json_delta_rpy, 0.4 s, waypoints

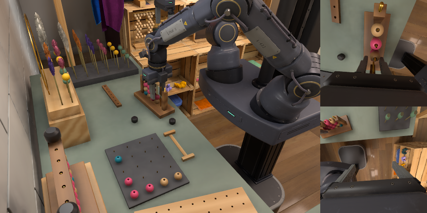R 230 -403 252, 0 0 -100, 0 -100 0, 110. L 385 -151 67, 0 0 -100, -99 -17 0, 34. Base. Camera 737 580 612, -36 -72 -60, -90 44 1

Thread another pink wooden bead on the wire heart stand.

{"right": {"position": {"x": -0.1, "y": 0.4, "z": 0.3}, "rotation": {"roll": 0.0, "pitch": 0.4, "yaw": 0.0}}, "left": {"position": {"x": 13.3, "y": 26.9, "z": 70.0}, "rotation": {"roll": -0.1, "pitch": 0.2, "yaw": -0.2}}, "base": {"forward": -0.3, "left": 0.4, "turn_left": 0.0}}
